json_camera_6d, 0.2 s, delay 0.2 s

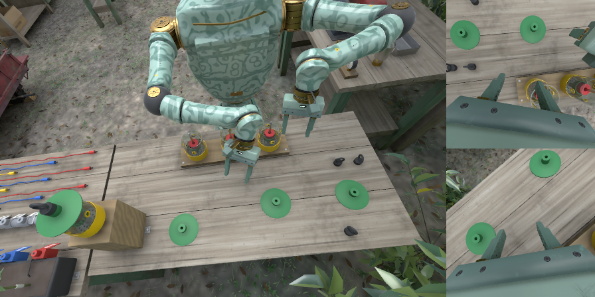R 48 94 706, -12 85 51, -90 -30 30, 64. L 240 -57 672, 3 75 66, -96 -15 22, 64. Base. Camera 1581, -12 -50 -86
{"right": {"position": [0.048, 0.094, 0.706], "rotation": [-0.408, 0.421, -0.810, -0.905, -0.304, 0.298], "gripper": 0.064}, "left": {"position": [0.240, -0.057, 0.672], "rotation": [-0.271, 0.644, -0.715, -0.962, -0.155, 0.225], "gripper": 0.064}, "base": [0.000, 0.000, 0.000]}

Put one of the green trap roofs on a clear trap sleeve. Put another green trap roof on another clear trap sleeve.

{"right": {"position": [0.107, 0.124, 0.695], "rotation": [-0.168, 0.407, -0.898, -0.985, -0.042, 0.166], "gripper": 0.046}, "left": {"position": [0.318, 0.010, 0.667], "rotation": [-0.166, 0.609, -0.776, -0.984, -0.050, 0.171], "gripper": 0.046}, "base": [0.000, 0.000, 0.000]}
